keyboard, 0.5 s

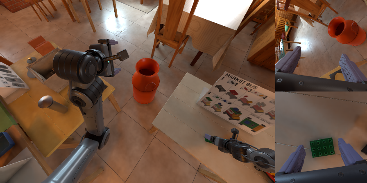R 507 756 24, 10 95 31, 95 0 -31, 80. L -91 316 314, 23 61 76, 5 77 -64, 94. Base. Camera 798, 0 90 44, 100 0 0

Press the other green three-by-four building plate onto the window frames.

R> f20
